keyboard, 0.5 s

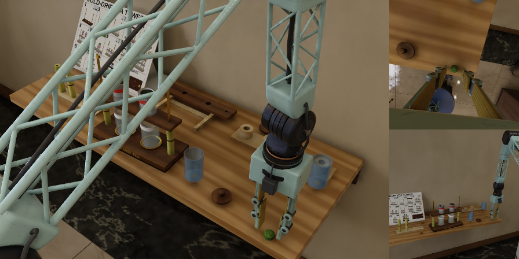R 194 905 733, 0 100 0, 82 0 -57, 49. Base. Camera 957, 0 63 78, 100 0 0

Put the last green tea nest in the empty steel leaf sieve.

> f18
